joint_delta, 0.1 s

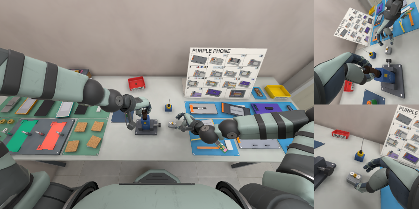R joints 102 54 42 139 8 52 -24, 406 -111 48, 11 55 -83, 98 -20 0, 46, tips 13 10 105, 20 69 106, 5 68 105, -8 34 55. L joints 153 15 26 136 4 9 -35, 396 58 162, 0 0 -100, -70 71 0, 16, tips 13 -27 104, 20 -54 105, 5 -56 105, -8 -34 48. Torso joints 749. Base. Head 0 55. Camera 126 -1 621, 57 0 -82, 0 -100 0

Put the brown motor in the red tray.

R500500500501500501500499t500500499i500500500m500500500r500501501 L500501499496500497498485t503475489i498513495m499513494r500500500 E501500
